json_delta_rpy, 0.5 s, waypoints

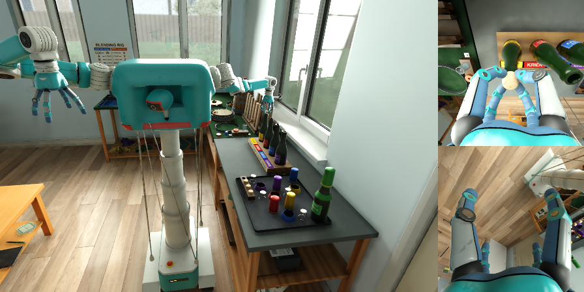R 369 -320 546, 0 0 -100, 0 100 0, 126, tips 0 -73 123, 72 0 123, 0 72 123, -72 0 123. L -389 661 273, -2 0 -100, 70 71 -1, 21, tips 0 16 122, 17 0 122, 0 -18 122, -17 0 122. Base. Camera 1176 82 793, -89 14 -44, 14 99 2

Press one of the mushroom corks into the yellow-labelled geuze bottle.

{"right": {"position": {"x": -2.5, "y": 3.2, "z": 2.1}, "rotation": {"roll": -0.1, "pitch": -0.2, "yaw": 0.0}, "thumb": {"thumb_x": 0.0, "thumb_y": 0.1, "thumb_z": 0.0}, "index": {"index_x": -0.1, "index_y": 0.0, "index_z": 0.0}, "middle": {"middle_x": 0.0, "middle_y": -0.1, "middle_z": 0.0}, "ring": {"ring_x": 0.1, "ring_y": 0.0, "ring_z": 0.0}}, "left": {"position": {"x": -0.2, "y": -1.5, "z": 0.1}, "rotation": {"roll": -0.8, "pitch": -0.5, "yaw": 0.2}, "grip": 0.19, "thumb": {"thumb_x": 0.0, "thumb_y": 2.4, "thumb_z": 0.3}, "index": {"index_x": 2.1, "index_y": 0.0, "index_z": 0.3}, "middle": {"middle_x": 0.0, "middle_y": -1.8, "middle_z": 0.4}, "ring": {"ring_x": -2.0, "ring_y": 0.0, "ring_z": 0.4}}, "base": {"forward": -0.1, "left": 0.0, "turn_left": 0.0}}
